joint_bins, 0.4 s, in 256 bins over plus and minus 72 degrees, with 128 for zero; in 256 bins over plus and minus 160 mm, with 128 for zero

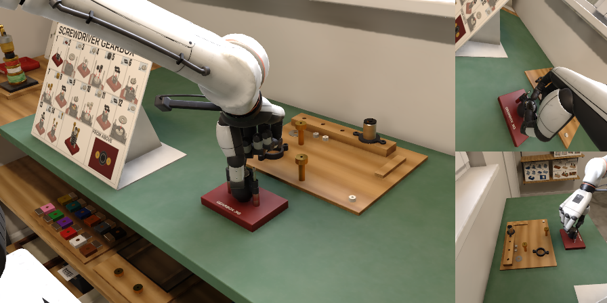R joints 22 1 124 35 52 -105, 528 -53 70, 0 1 -100, 80 60 1, 17, tips 24 38 155, 25 91 156, 9 63 96, -14 59 86, -30 57 77. Torso joints 391. Base. Camera -20 -633 566, 58 65 -49, 71 -70 -8

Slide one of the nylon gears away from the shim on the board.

126 126 119 114 135 141 31 128 130 128 128 128 128 128 127 132 128 128 130 128 126 131 128 128 128 128
